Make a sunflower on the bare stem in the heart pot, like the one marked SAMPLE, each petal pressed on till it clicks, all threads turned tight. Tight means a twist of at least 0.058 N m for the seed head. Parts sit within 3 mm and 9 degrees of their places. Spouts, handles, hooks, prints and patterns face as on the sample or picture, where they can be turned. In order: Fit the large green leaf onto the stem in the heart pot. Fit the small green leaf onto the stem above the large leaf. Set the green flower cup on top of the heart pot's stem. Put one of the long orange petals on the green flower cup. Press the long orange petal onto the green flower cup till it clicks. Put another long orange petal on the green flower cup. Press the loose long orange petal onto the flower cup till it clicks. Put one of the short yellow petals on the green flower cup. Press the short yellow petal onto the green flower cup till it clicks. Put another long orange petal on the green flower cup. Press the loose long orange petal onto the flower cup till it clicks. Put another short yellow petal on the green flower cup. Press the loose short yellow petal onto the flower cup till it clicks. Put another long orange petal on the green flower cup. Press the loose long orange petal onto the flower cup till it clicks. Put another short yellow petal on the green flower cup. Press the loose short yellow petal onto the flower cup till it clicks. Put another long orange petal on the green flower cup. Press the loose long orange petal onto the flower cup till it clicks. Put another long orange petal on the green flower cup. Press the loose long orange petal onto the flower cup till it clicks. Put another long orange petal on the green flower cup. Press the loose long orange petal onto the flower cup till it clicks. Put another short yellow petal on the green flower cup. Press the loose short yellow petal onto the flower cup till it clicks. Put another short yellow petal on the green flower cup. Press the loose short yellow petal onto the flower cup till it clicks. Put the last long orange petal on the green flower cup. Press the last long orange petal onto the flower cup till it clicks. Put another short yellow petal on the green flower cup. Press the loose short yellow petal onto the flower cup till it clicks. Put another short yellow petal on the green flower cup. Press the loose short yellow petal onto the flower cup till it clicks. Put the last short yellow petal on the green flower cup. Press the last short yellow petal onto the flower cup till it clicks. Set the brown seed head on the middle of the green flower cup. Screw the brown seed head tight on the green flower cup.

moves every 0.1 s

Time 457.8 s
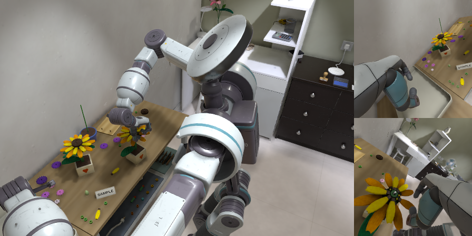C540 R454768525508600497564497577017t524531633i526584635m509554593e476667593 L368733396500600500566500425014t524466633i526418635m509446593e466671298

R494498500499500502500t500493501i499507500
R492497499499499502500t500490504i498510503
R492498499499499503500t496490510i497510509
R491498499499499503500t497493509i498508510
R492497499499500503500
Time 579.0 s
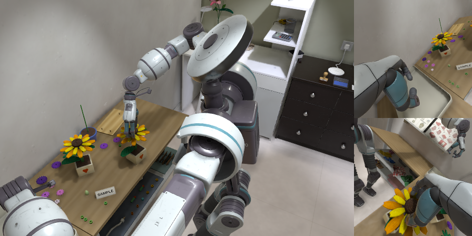C540 R440764535499600501492501400065t521515653i534600655m509601655e524669619 L368733396500600499566500425014t524466633i526418635m509446593e466671298

R499500501500450499500e452504484
R499500501500449499500
R499500500500449499500
R499501500501449498500e449497475
R499500501502448499500
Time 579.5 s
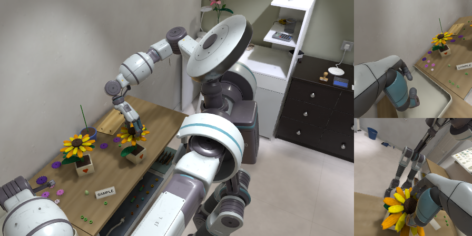C540 R440765535499600499575500434065t521515653i534600655m509601655e500670610 L368733396500600499566500425014t524466633i526418635m509446593e466671298

R498499501502448499500
R499501501502449499500e462492475
R499501501501449499500
R499500501501449500500
R499500500502449500500e477488482
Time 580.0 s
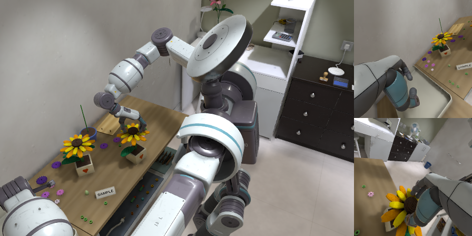C540 R439764536500600499598500521065t521515653i534600655m509601655e483667599 L368733396500600500566500425014t524466633i526418635m509446593e466671298

R499499500502449500500
R498499500501449500500
R498499500501449500500e494484492
R499500499501449501500
R500500499501451501500
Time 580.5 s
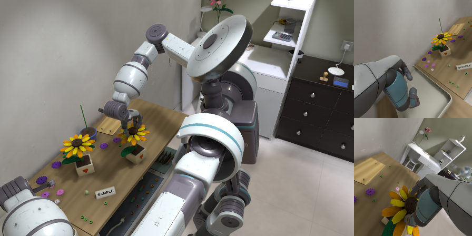C540 R438764536501600500541500591065t521515653i534600655m509601655e478659594 L368733396500600500566500425014t524466633i526418635m509446593e466671298

R501501499500456500500e507484504
R500500500500464501500
R499499500500472501500
R500500499500483501500
R500500499500493501500
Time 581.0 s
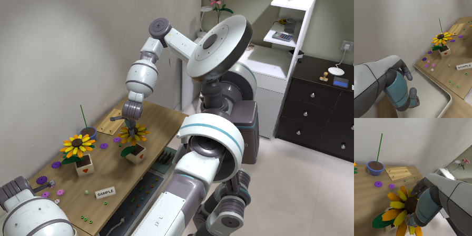C540 R438764535500600501482499598065t521515653i534600655m509601655e482653597 L368733396500600500566500425014t524466633i526418635m509446593e466671298

R500500500
hold
R500500500500500500500
R500500500t500504500i500497500m500496500
Rt500505500i500495500m500495500
Ri500495500m500495500
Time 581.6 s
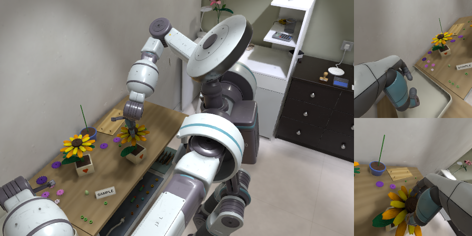C540 R438764535500600501480499598058t521518653i534597655m509597655e482653597 L368733396500600500566500425014t524466633i526418635m509446593e466671298

Rt500504500i500494500m500495500
Rt500504500i500494500m500495500
Rt500504500i500493500m501500500
Rt500504500i500493500m500501500
Rt500504500i500498500
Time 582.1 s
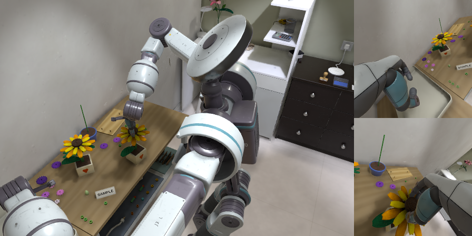C540 R438764535500600501480499598050t521523654i534590656m509595655e483653597 L368733396500600500566500425014t524466633i526418635m509446593e466671298

Rt500503499i499497499m500497499
Rt501503499i499496499m500496499
R500500500500504500500
R500500500500512500500
R500500500500522500500m500498500
R500500500500531500500e489510493
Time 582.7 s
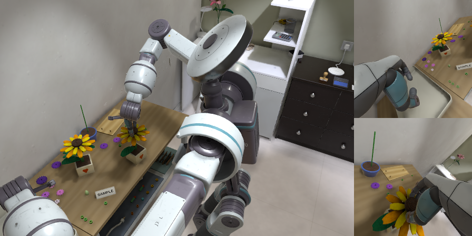C540 R438764536500600501497499600048t522523653i534590655m509594654e481656596 L368733396500600500566500425014t524466633i526418635m509446593e466671298

R500500500500540500500
R500499500500546500500
R501499500500550500500e497516499
R501500500500551500500t499503500
R501500499500551500500
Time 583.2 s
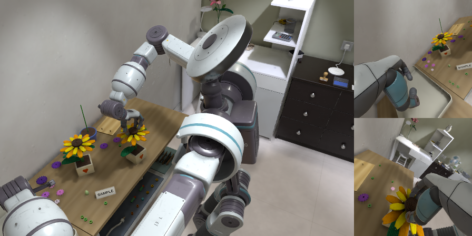C540 R438764536499600501573500569048t522523653i534590655m509594655e478663595 L368733396500600500566500425014t524466633i526418635m509446593e466671298

R502500499500551500500e511512510
R501499500500551500500
R501500499500551500500
R502500499499550500500e527509520
R501500499499550501500
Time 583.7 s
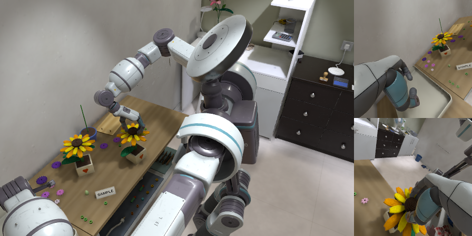C540 R439764536500600502598500482048t522523653i534589655m509593654e488669603 L368733396500600500566500425014t524466633i526418635m509446593e466671298

R501500499499551501500
R502500499499551500500e541505524
R502500499499550500500
R501500498500550501500
R501500498500550501500
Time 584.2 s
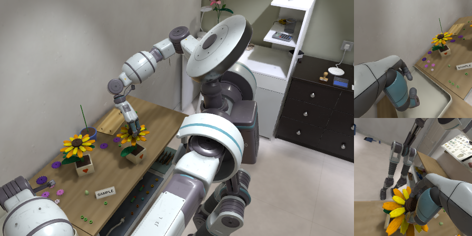C540 R439764536501600502543502410048t522522653i534588655m509592654e509671614 L368733396500600500566500425014t524466633i526418635m509446593e466672298

R501500498499550502500i500499500e550496518
R501500498499548502500
R500499498500544502500
R500500498500536501500
R500500497499526501500
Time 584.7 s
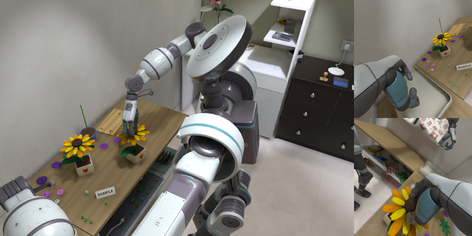C540 R439764535501600501462502407048t521521653i534588655m509592654e530668621 L368733396500600500566500425014t524466633i526418635m509446593e466672297

R500500498499516502500
R500500499500507501500
R500500499501501501500e500494500
R500500499e498496499
hold
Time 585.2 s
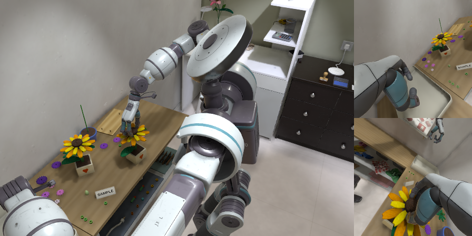C540 R439764535500600500448500414048t521521653i534588655m509592654e533666621 L368733396500600500566500425014t524466633i526418635m509446593e466671298

hold
Rt501503500
Rt500501500i500500499
Rt500499500i500501500m500501500
hold
Ri500502501m500502500
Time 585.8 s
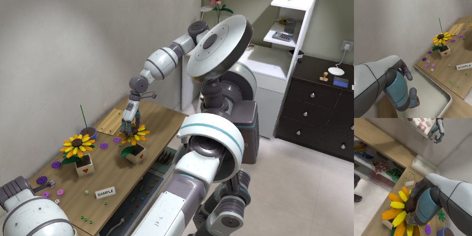C540 R439764535500600500449500414052t521518654i534589655m509593654e533666621 L368733396500600500566500425014t524466633i526418635m509446593e466671298

Rt500501500i500502500m500502500
Rt500498500i500504500m500504500
Rt500495500i500508500m500507500
Rt500494500i500510500
hold
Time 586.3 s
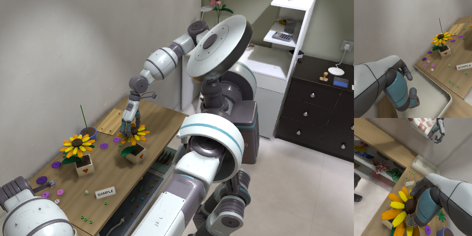C540 R439764535500600501449501414066t521513654i534599655m509600654e532666621 L368733396500600500566500425014t524466633i526418635m509446593e466671298

Rt501500500
Rt501502500
R500500500500498500500
R500500500500491500500
R500500501500483500500
R500501501500473499500
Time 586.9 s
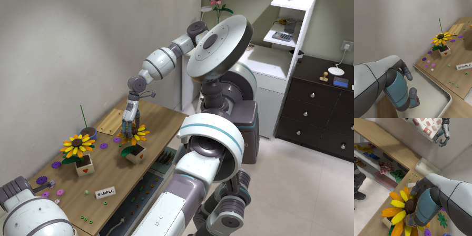C540 R439764535499600501460501408066t521514654i534601655m509601654e531667621 L368733396500600500566500425014t524466633i526418635m509446593e466671298

R500501501500463499500
R499500501500455499500
R499500501500451499500e454504486
R499500500500449499500
R499500500500449499500
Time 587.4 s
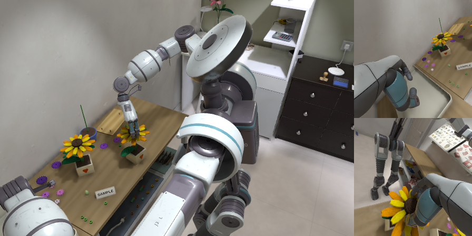C540 R440764535499600500539501408066t522514654i534601655m509601654e512671616 L368733396500600499566500425014t524466633i526418635m509446593e466672298

R499499501501449499500e450497476
R499500501501449499500
R499499501501449499500
R499501501502449499500e459493474
R498500501502449499500
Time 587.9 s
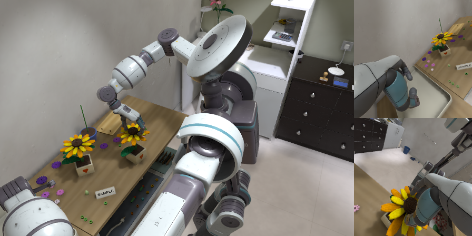C540 R439764536499600499597500477066t522514654i534601655m509601654e490670604 L368733396500600499566500425014t524466633i526418635m509446593e466672298

R498499501502449499500
R499501501502449500500e475489481
R499500500501448501500
R499499500501448500500e486485487
R499499500501449500500
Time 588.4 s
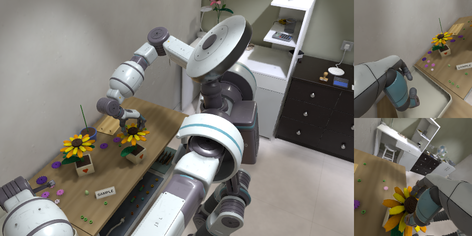C540 R439764536501600499576500565066t521514654i534601655m509601654e479664596 L368733396500600500566500425014t524466633i526418635m509446593e466672298

R498499500501449501500e496483494
R499501499501450501500
R499499499501454501500
R500499500500460501500e510484505
R500500500500469501500
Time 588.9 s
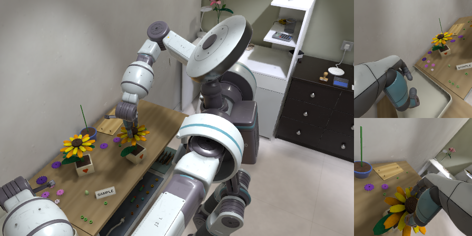C540 R438764535501600501500499600066t522514654i534601655m509601654e480656596 L368733396500600500566500425014t524466633i526418635m509446593e466672297

R500500500500479501500
R500500500500489501500
hold
hold
hold
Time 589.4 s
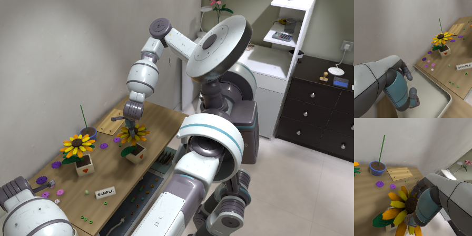C540 R438764535500600501480499598066t522514654i534601655m509601654e483654597 L368733396500600500566500425014t524466633i526418635m509446593e466672297

Rt500502500i500498500m500498500
Rt500505500i500495500m500495500
hold
Rt500504500i500495500m500495500
Rt500504500i500494500m500495500
Rt500504500i500494500m500495500
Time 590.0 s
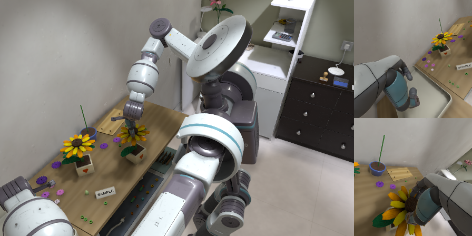C540 R438764535500600501481499598052t522521654i534593655m509594655e483654597 L368733396500600500566500425014t524466633i526418635m509446593e466672298

Rt500504500i500494500m500499500
Rt500505500i500498500
Rt500502499i499497499m500498499
Rt500505499i499496499m500496499
R500500499500502500500
R500500500500509500500t500506499i500495499m500496499
R500500500500517500500
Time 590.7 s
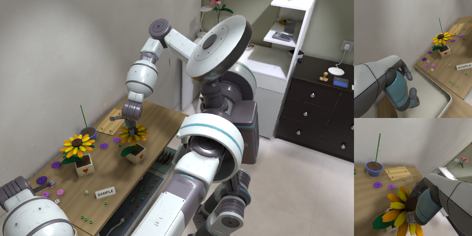C540 R438764536500600501489499599048t521523653i534590655m509592654e482655597 L368733396500600500566500425014t524466633i526418635m509446593e466672298

R500499500500527500500
R500499500500536500500m500497500e490512493
R501500500500544500500
R501499500500549500500e494515496
R501500500500551500500
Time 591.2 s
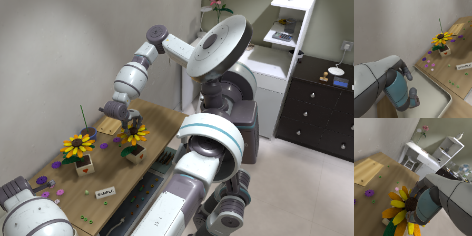C540 R438764536499600501560500580047t522524653i534590655m509592655e478662595 L368733396500600500566500425014t524466633i526418635m509446593e466671298

R501499500500551500500
R501500500500551499500e509513509
R501500499500551500500
R501499499500550500500
R502500499500550500500e526508519
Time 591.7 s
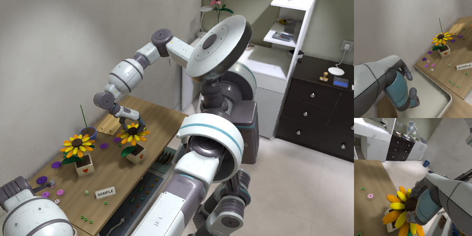C540 R439764536500600502600500499047t522523653i534590655m509592655e484669600 L368733396500600500566500425014t524466633i526418635m509446593e466672298

R502500499499550501500
R502499499499551501500
R502500499499551500500e540505524
R501500498499550501500
R501500498500550501500
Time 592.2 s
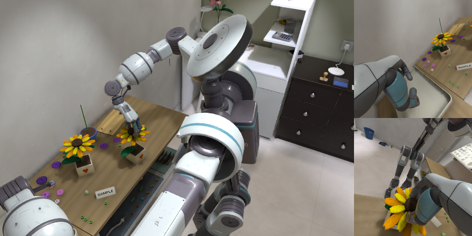C540 R439765536500600502558501418047t522522653i534589654m509591654e503671611 L368733396500600500566500425014t524466633i526418635m509446593e466671298

R501500498499551501500
R501499498499551501500e550497519
R501500499500549501500
R500500498500545502500
R500499498500539502500
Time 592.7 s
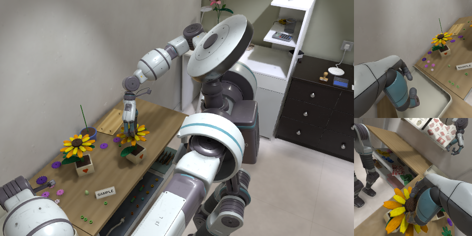C540 R439764535501600502473502404047t521522653i534588654m509591654e526669620 L368733396500600500566500425014t524466633i526418635m509446593e466671298

R500499498499530502500
R500499498499521502500e515492503
R500500499500511501500
hold
Rt502506500i499499500
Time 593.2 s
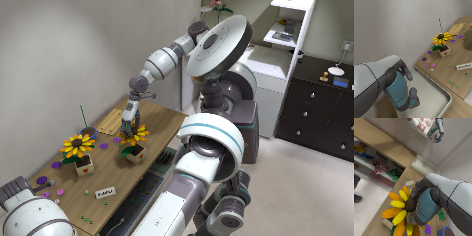C540 R439764535500600500448500415047t521522653i534588654m509591654e533667621 L368733396500600500566500425014t524466633i526418635m509446593e466671298

hold
Rt502505500i500499500
Rt500501500i500499500m500499500
Rt499500500i501500500m500501500
Rt499500500i500501500
Rt499500500m500502500
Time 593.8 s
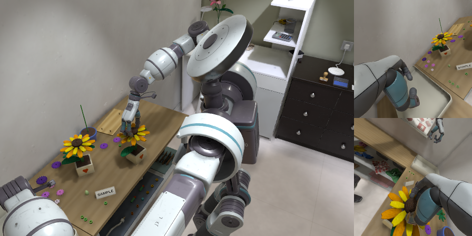C540 R439764535500600500448500414050t521519654i534589654m509591654e533667621 L368733396500600500566500425014t524466633i526418635m509446593e466671298

R500500499i500502500m500502500
Rt500498499i500504500m500504500
Rt500495499i500509500m500508500
Rt500494499i500509500
Rt500496500i500507500m500505500
